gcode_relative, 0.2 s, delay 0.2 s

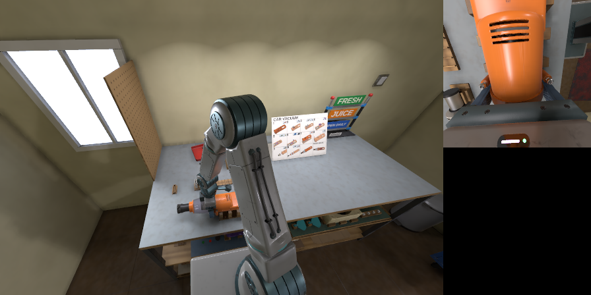R 389 126 825, 0 -1 -100, -100 1 0, 90. Base. Head -10 40. Camera 7 135 1528, 75 -13 -65, -17 -99 0

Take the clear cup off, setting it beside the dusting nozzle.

G91 G1 X0.0 Y0.0 Z0.0 A0.0 B0.0 C0.0 S80.1
